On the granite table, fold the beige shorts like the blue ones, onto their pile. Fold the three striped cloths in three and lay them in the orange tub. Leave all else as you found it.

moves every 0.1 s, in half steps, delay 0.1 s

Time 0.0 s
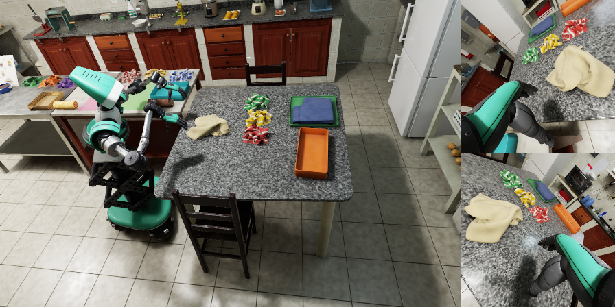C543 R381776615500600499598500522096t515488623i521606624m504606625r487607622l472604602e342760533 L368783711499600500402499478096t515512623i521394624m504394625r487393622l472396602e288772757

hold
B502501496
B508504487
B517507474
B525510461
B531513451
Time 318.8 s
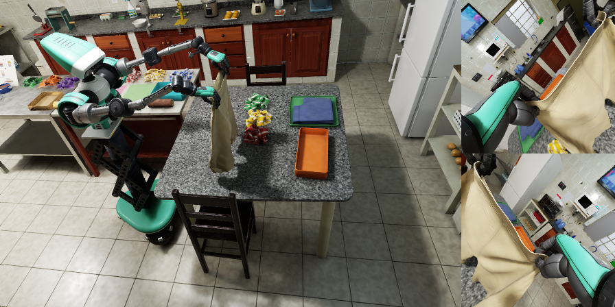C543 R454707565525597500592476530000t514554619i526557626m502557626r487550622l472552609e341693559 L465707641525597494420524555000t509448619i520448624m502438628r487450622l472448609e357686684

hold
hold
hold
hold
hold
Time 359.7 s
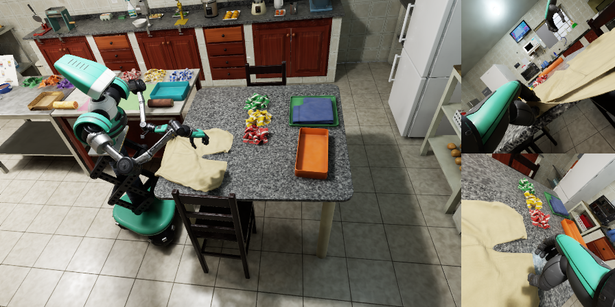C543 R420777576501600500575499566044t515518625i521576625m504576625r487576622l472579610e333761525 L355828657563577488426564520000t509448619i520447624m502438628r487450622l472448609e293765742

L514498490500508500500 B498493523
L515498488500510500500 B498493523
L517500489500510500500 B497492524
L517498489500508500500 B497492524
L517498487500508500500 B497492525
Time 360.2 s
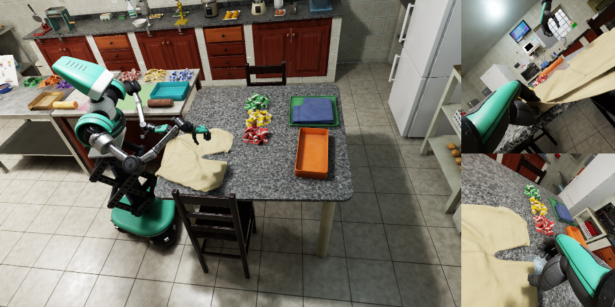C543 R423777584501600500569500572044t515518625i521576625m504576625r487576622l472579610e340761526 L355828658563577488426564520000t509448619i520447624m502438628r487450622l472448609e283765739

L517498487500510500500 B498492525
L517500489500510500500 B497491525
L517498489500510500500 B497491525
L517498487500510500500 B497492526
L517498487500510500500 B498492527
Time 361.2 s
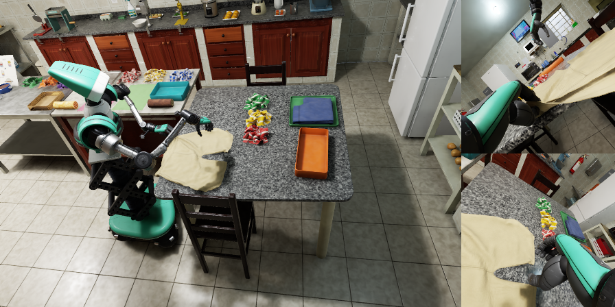C543 R425777604501600500554499584044t515518625i521576625m504576625r487576622l472579610e354761532 L355828658563577489426564520000t509448619i520447624m502438628r487450622l472448609e265765731

L517500487500510500500 B497491526
L517500487500510500500e519500500 B498492526
Re501494496 L517498487500510500500 B497492526
L517498489500510500500 B497492525
L516500491500510500500 B497492524
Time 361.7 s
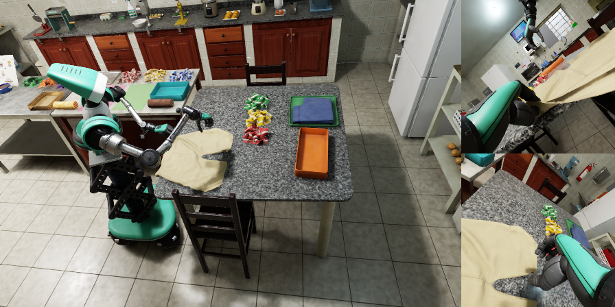C543 R425777615500600500546500589044t515518625i521576625m504576625r487576622l472579610e361761536 L355828658563577488426564520000t509448619i520447624m502438628r487450622l472448609e257766725

L515500488500510500500 B498492524
L517498489500508500500 B498492524
L517498489500508500500 B498492523
L516498491500508500500 B497493522
L514498490500508500500 B497493522
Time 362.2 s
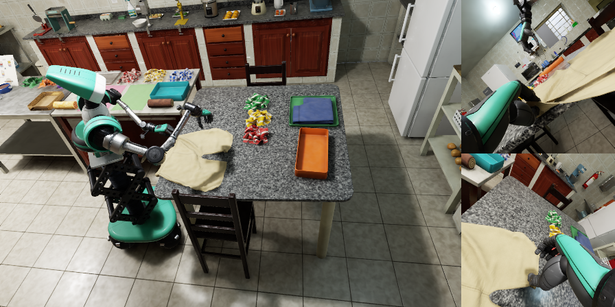C543 R424777623501600500539500592044t515518625i521576625m504576625r487576622l472579610e367760539 L355828658563577488426564520000t509448619i520447624m502438628r487450622l472448609e251767719

L514498490500508500500 B497493521
L512500489500508500500 B498493520
L514500490500508500500 B498494519
L513500492500508500500 B498494519
L511498493498506499500 B498494518
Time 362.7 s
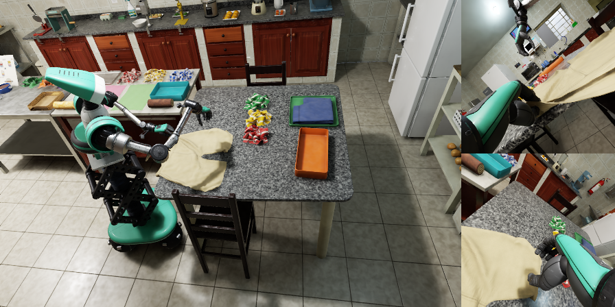C543 R422777631501600500532499595044t515518625i521576625m504576625r487576622l472579610e372760543 L355828658563577488426564520000t509448619i520447624m502438628r487450622l472448609e246768713

L509498493500506500500 B498495517
L509500493500506500500 B498495516
L511500493500506500500 B499495515
L509500493500504500500 B499495514
L511498493500504500500 B499496512
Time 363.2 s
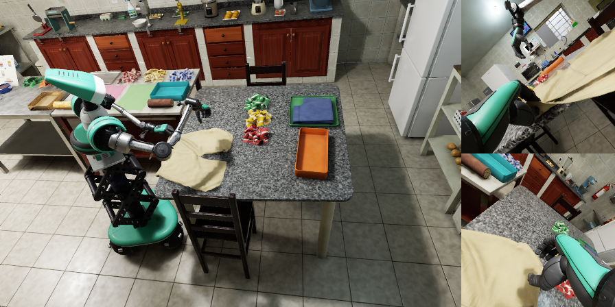C543 R420777637501600500526499597044t515518625i521576625m504576625r487576622l472579610e376760547 L354828658563577488426564520000t509448619i520447624m502438628r487450622l472448609e242769708

L508498496500504500500 B498497511
L505498498500504500500 B499497510
L505500498500504500500 B499497510
L506500496 B499497508
L506500496500502500500 B499498507
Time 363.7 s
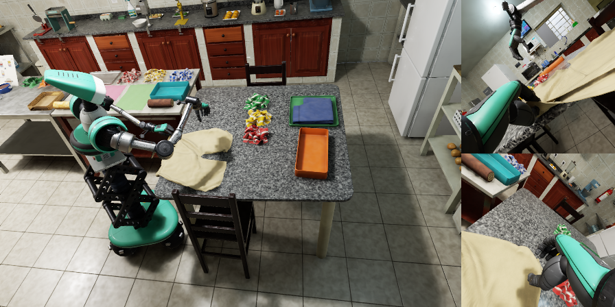C543 R419777642501600500522499597044t515518625i521576625m504576625r487576622l472579610e378760549 L354828659563577489426564520000t509448619i520447624m502438628r487450622l472448609e239769705

L503498497500502500500 B499498505
B500499504
L501500498 B500499503
L501500498
hold
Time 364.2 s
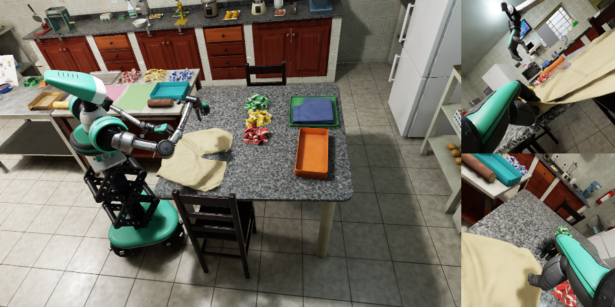C543 R419777643501600500521499598044t515518625i521576625m504576625r487576622l472579610e379760550 L354828658563577489426564519000t509448619i520447624m502438628r487450622l472448609e239770704

hold
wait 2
R500502500 L500498500
R500506500e499512504 L500496500
R500514500e500524506 Le499506508
R500524500e502534507 Le498510512
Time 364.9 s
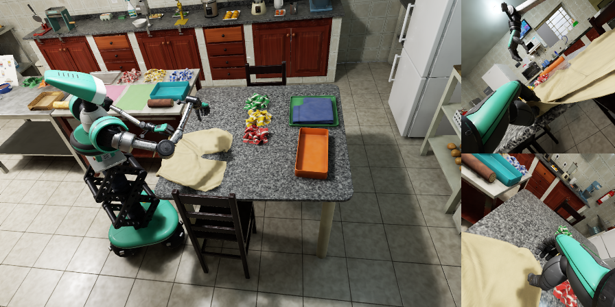C543 R419778643501600500521499598044t515518625i521576625m504576625r487576622l472579610e379761551 L354827658563577489426564519000t509448619i520447624m502438628r487450622l472448609e239770704

R499528502e502538505 Le499512515
R499532502e504544506 L500496500e500514517
R500536500e507548505 Le500516519
R500542500499500502500e507554505 Le501518522
R500540500e507554505 Le503516522
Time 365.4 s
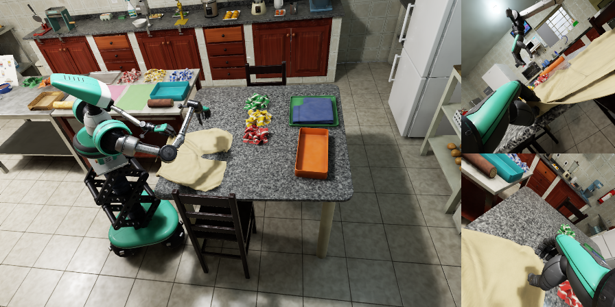C543 R419786643500600500521500598044t515518625i521576625m504576625r487576622l472579610e380772552 L354827658563577489426564519000t509448619i520447624m502438628r487450622l472448609e239773708

R500540500e507554505 Le503518522
R500540500e508554503 L498498499e501518520
R498538499e509552503 Le501520520
R498532499e509548503 Le502518518
R500526500e508542503 L500500500e502516513
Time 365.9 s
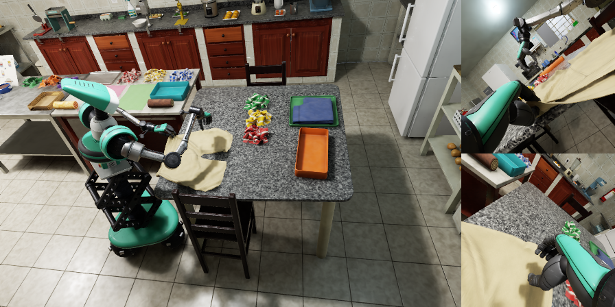C543 R419797643500600500521500598044t515518625i521576625m504576625r487576622l472579610e382786553 L354827658563577489426564519000t509448619i520447624m502438628r487450622l472448609e239778713

R500520500e506534502 L500500500e500514511
R498516499e504526501 Le502512507
R499508497501500498500e502518501
hold
hold
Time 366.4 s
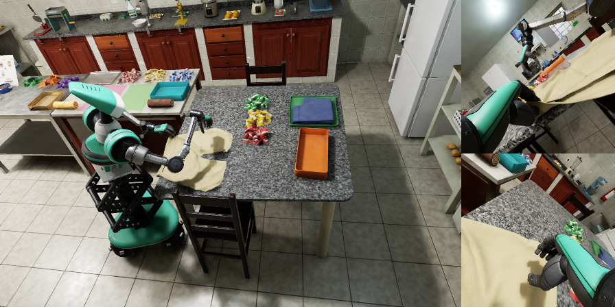C543 R419802643500600501521499598044t515518625i521576625m504576625r487576622l472579610e383794553 L354827658563577489426564519000t509448619i520447624m502438628r487450622l472448609e240781716

L498502499
R499502502t500499500i500501500m500501500r500501500
R511502510498502499500
R525502519498504499500t500498500i500502500m500502500r500502500l500502500
R542506532499506497500
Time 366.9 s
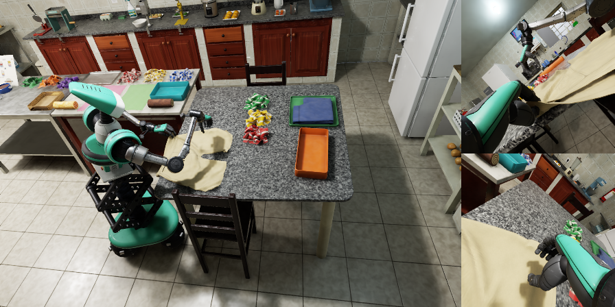C543 R420802644501600500521500598045t515517624i521577625m504577625r487577622l472579610e383794554 L354827658563577489426564519000t509448619i520447624m502438628r487450622l472448609e239781715

R555512541499508496500t500498500i500502500m500502500r500502500
R562518547498510495500t501498500i500502500m500502500r500503500l500502500
R564522546498512495500
R562528546498510493500t500498500i500502500m500502500l500502500
R561534543500510494500t500498500r500501500
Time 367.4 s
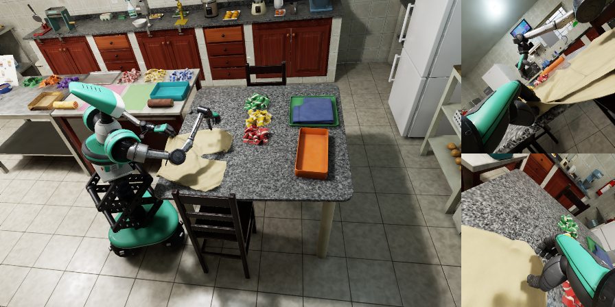C543 R433806654503600498529501596050t515515624i521579625m504580625r487580622l472582610e385790567 L354827658563577489426564519000t509448619i520447624m502438628r487450622l472448609e239781715

R557542542500510494500
R552546538500510494500
R541542529
R529534519499504496500
R516520510
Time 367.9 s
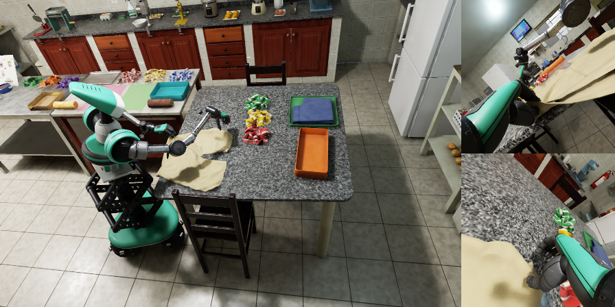C543 R447816664506600497536501593053t515513624i521581625m504581625r487581622l472583610e384785580 L354827658563577489426564519000t509448619i520447624m502438628r487450622l472448609e239781716

R507508505
R502500501501502498500
hold
hold
R503504499t500501500r500499500
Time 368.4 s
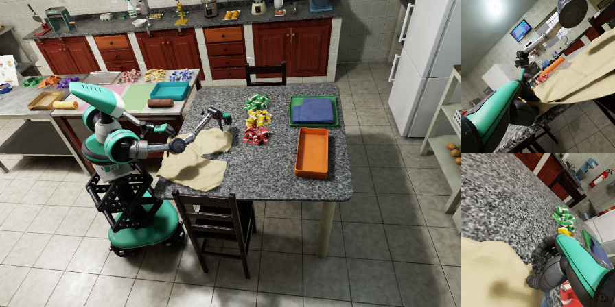C543 R450818665508600497537500593053t515513624i521581625m504581625r487581622l472583610e384784583 L354827658563577489426564519000t509448619i520447624m502438628r487450622l472448609e239781715

R506508500t500503500i500497500m500497500r500497500l500499500
R510512501t500505500m500499500l500496500
R511514504t501515498i500492499m500496499r500495500l500494500
R509520503t500504500i500496500m500496500l500498499
R508522503t500507499i500496500l500497499
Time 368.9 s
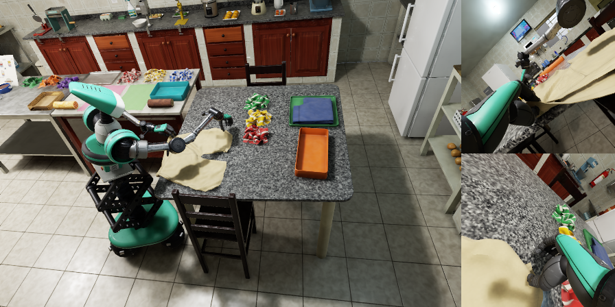C543 R452821665508600497537500593044t515519624i521577625m504579625r487578622l472579610e383784584 L354827658563577489426564519000t509448619i520447624m502438628r487450622l472448609e239781715

R506522500t501516496i500490499m500493499r500496500l500495500
R504520501t500499500i500499500m500499500r500498500l500498500
R502518501t499493501i500503500r500500499
R500514500i500506501m500502501l500502500
hold
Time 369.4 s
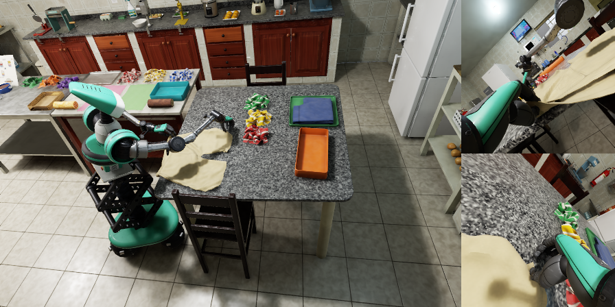C543 R453826666508600496537500593032t516526623i521572625m504574625r487574622l472576609e383784586 L354827658563577489426564519000t509448619i520447624m502438628r487450622l472448609e239781715

Rt500497500
Rt500497501
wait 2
R500502500t500499500
R500504500
R500504500
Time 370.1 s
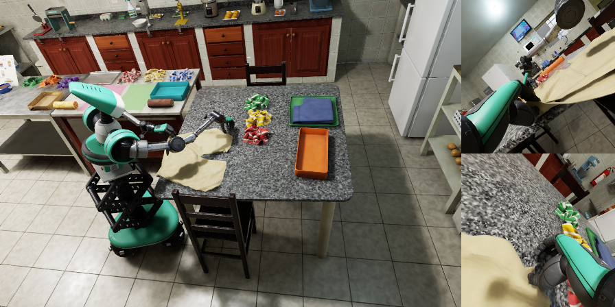C543 R453827666508600496537500593041t515518625i521575625m504575625r487575621l472577609e382784586 L354827658563577489426564519000t509448619i520447624m502438628r487450622l472448609e239781715

R501506498
Rt500500499
Rt500503500i500497500m500497500r500498500l501497500
R500506500t500505499m500498499r500494500l501494500
Rt501517497i500492499m500496499
Rt500501500i500499500m500499500r500499500l500499500
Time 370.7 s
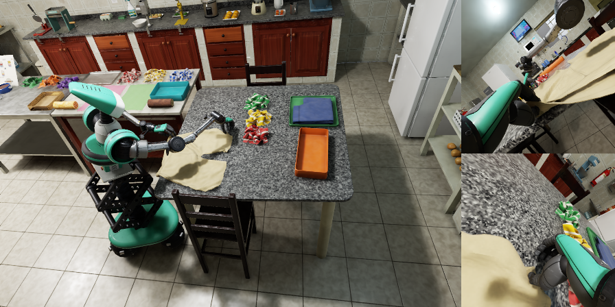C543 R453828666508600496537500593036t515521624i521572625m504572625r487571621l473573609e382784587 L354827658563577489426564519000t509448619i520447624m502438628r487450622l472448609e239781715

Rt501509499i500494499m500497500r500496500l500496500
Rt501516496i500489498m500493499r500495500l500495500
R501504498t503527490i499484495m500490497l500495500
Rt502521493i499488497m500492498r500495500l500496500
R500502500t499486505i500507503m500501502r500501500l500501500
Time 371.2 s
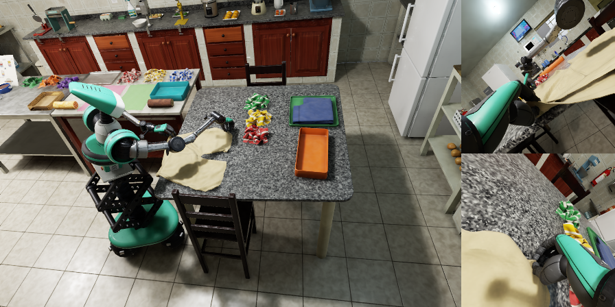C543 R453829666508600496537500593006t516542620i521559623m504565624r487565621l473567609e382784587 L354827658563577489426564519000t509448619i520447624m502438628r487450622l472448609e239781715

R500502500t499488505i500505502m500504502r500497500l500497500
R500506500t500495503i500500501m500501501r500496500l500496500
Rt499490502i501506501m500501500r500502500l500502500
Rt499494502i501502501m500498500r500501500l500501500
Rt500497501m500501500r500498500l500498500
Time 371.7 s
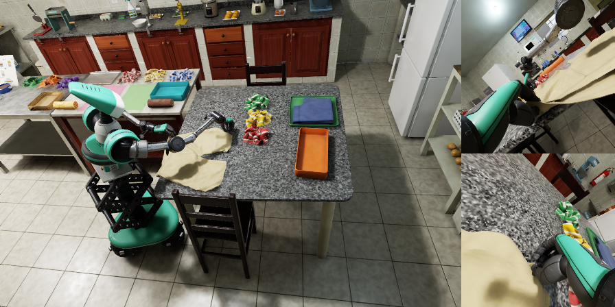C543 R453828666508600497537500593013t515535623i521562624m504565625r487563621l473565609e382784587 L354827658563577489426564519000t509448619i520447624m502438628r487450622l472448609e239781715

Rt501506499i500497500m500499500
R499508497t502517494i499491497m500496498
R499506497t504529487i499484494m500492497
R501506498t504528486i499483493m500491497r500499500l500499500
Rt503521488
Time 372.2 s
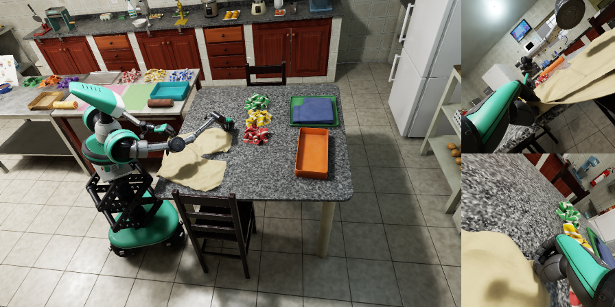C543 R453829666508600497537500593000t515549618i521558623m504559622r487560621l472562609e382784587 L354827658563577489426564519000t509448619i520447624m502438628r487450622l472448609e239782715

Rt504515492i499486494m501496499r500498500l500498500
Rt504514492i500485494m501495499r500497500l500497500
Rt505515492
R500500500t501483508i500502503m500500503r501500500l501500500 L500498500
Rt501494504i498501500m500501501r500499500l500499500
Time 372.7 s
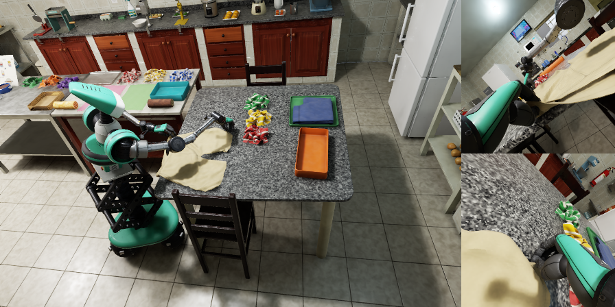C543 R453829666508600497537500593000t515554617i523555623m504557623r487557621l472559609e382784587 L354827658563577489426564519000t509448619i520447624m502438628r487450622l472448609e239781715

Rt503509497i497493497m500497499r500498500l500498500
Rt506528485i498484492m500491496r500497500l500497500
Rt506526485
Rt502485505i501501502m500500502r500503500l500503500
Ri501501501m500500501
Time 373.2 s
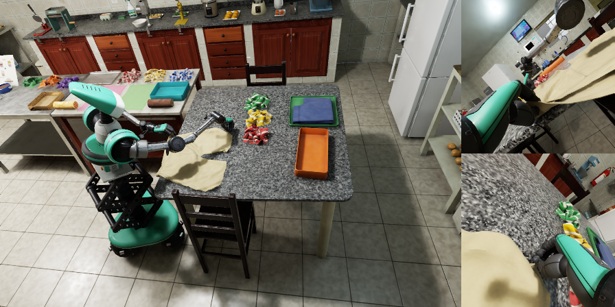C543 R453828666508600497537500593000t513553619i520556624m504557624r488554621l473556609e382784587 L354827658563577489426564519000t509448619i520447624m502438628r487450622l472448609e239781716

R500500500t502486505i501500501m500499501r500502500l500502500
R499498502
R499492502t500494501i501504501m500503500r500502500l500502500
R499486502t501494500l500503500
R499480502i500504500m500504500r500503500l500503500
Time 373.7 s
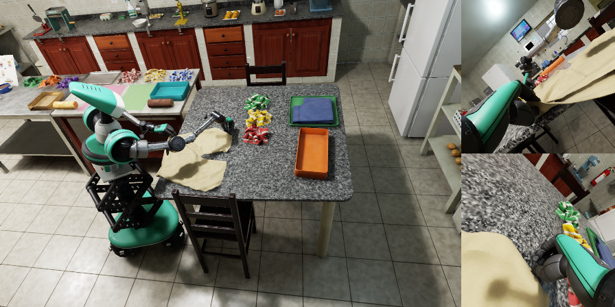C543 R453828666508600496537500593007t515536625i521558626m504557625r487558621l472560609e382784587 L354827658563577489426564519000t509448619i520447624m502438628r487450622l472448609e239781716

R499478502t500495500i500504500m500505500r500505500l500505500
R500478500t500497500r500504500
R500480500500502500500t500493500i500508500m500508500r500508500l500508500
R497482497500504500500t500497500i500503500m500503500r500503500l500503500
R493484495500506500500t500493500i500507500m500507500r500507500l500507500
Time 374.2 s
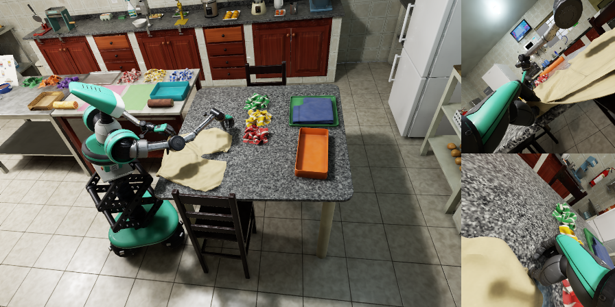C543 R453823666508600496538500592022t515529625i521565626m504565625r487566621l472568609e383782587 L354827658563577489426564519000t509448619i520447624m502438628r487450622l472448609e239781716

R490486492500506500500t500498500i500502500m500502500r500502500l500502500
R490484492500506500500t500493500i500507500m500507500r500507500l500507500
R491488490500506500500t500498500i500502500m500502500r500502500l500502500
R492490493t500493500i500507500m500507500r500507500l500507500
R493494495500502500500t500489500i500511500m500510500r500510500l501508500
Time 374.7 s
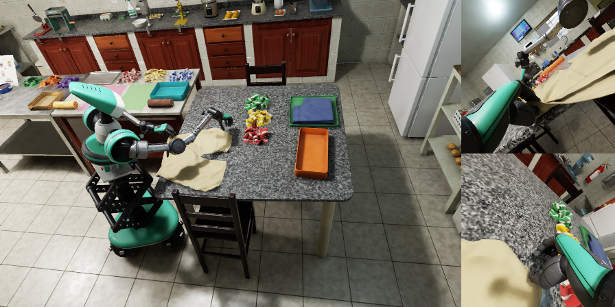C543 R451819664508600496543500590034t515523625i521571626m504572626r487572621l472574609e384785583 L354827658563577489426564519000t509448619i520447624m502438628r487450622l472448609e239781716

Rm500510500r500510500
Rl500506500
hold
hold
R497502497502504501500
R495506496501508503500
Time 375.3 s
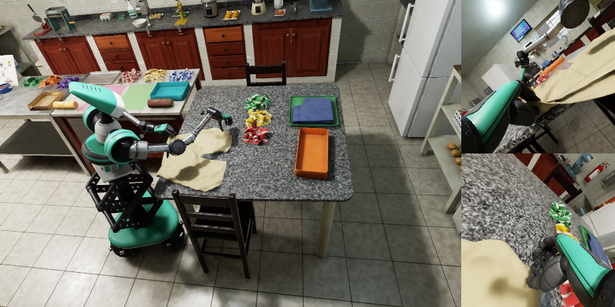C543 R450819664508600496543500590055t515512625i521582626m504582626r487582621l472584610e384786582 L354827658563577489426564519000t509448619i520447624m502438628r487450622l472448609e239781716

R492512493501512503500
R490514492501514503500
R490520492502514501500
R494520494500512500500
R495522496499508502500
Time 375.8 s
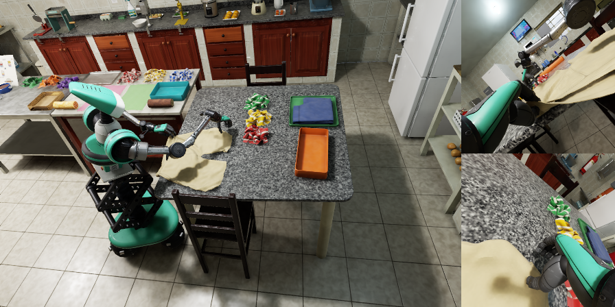C543 R449822662506600497552499585056t515512625i521582626m504582626r487583621l472584610e383790578 L354827658563577489426564519000t509448619i520447624m502438628r487450622l472448609e239781716

R497520497499506502500
R496520499500504500500
R498514499
R500506500500502500500
hold
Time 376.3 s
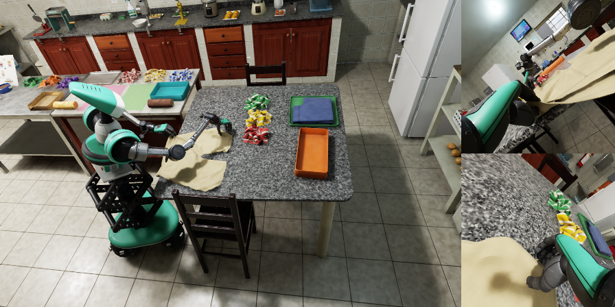C543 R448827662505600496557500582056t515512625i521582626m504582626r487583621l472584610e382792577 L354827658563577489426564519000t509448619i520447624m502438628r487450622l472448609e239781716

hold
hold
R501502498
R501504498
R501506498
R500506500
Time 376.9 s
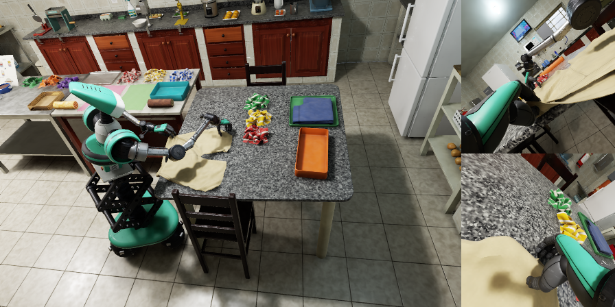C543 R448828662505600496557500582056t515512625i521582626m504582626r487583621l472584610e382792577 L354827658563577489426564519000t509448619i520447624m502438628r487450622l472448609e239781716

R500506500
R500508500t500503500i500498500m500497500r500497500l500499500
Rt500506500m501499500r500494500l500494500
Rt501514498i500495499m501497499
Rt502526496i499488499m500495499
